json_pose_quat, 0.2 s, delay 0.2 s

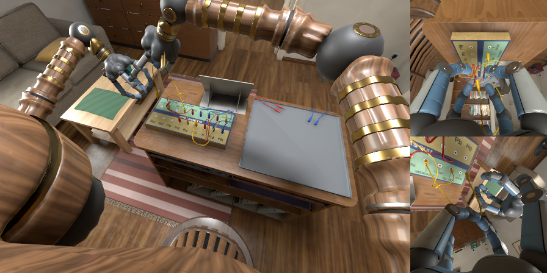R 636 417 306, 19 54 -82, 27 77 58, 0, tips 0 -7 165, 116 0 177, 0 7 164, -116 0 177. L 603 490 178, 1 -64 -77, 70 55 -45, 50, tips 0 34 179, 35 0 179, 0 -35 179, -35 0 179. Base. Camera 104 27 722, 53 17 -83, 31 -95 0
{"right": {"position": [0.636, 0.417, 0.306], "rotation": [0.049, 0.159, 0.940, 0.298], "gripper": 0.000, "thumb": [0.000, -0.007, 0.165], "index": [0.116, 0.000, 0.177], "middle": [0.000, 0.007, 0.164], "ring": [-0.116, 0.000, 0.177]}, "left": {"position": [0.603, 0.490, 0.178], "rotation": [0.133, 0.354, 0.870, -0.315], "gripper": 0.050, "thumb": [0.000, 0.034, 0.179], "index": [0.035, 0.000, 0.179], "middle": [0.000, -0.035, 0.179], "ring": [-0.035, 0.000, 0.179]}, "base": [0.000, 0.000, 0.000]}

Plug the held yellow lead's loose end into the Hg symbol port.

{"right": {"thumb": [0.000, 0.000, 0.159], "middle": [0.000, -0.002, 0.157]}, "left": {"position": [0.603, 0.479, 0.180], "rotation": [0.116, 0.352, 0.873, -0.316], "gripper": 0.041, "thumb": [0.000, 0.029, 0.179], "index": [0.029, 0.000, 0.179], "middle": [0.000, -0.030, 0.179], "ring": [-0.030, 0.000, 0.179]}}
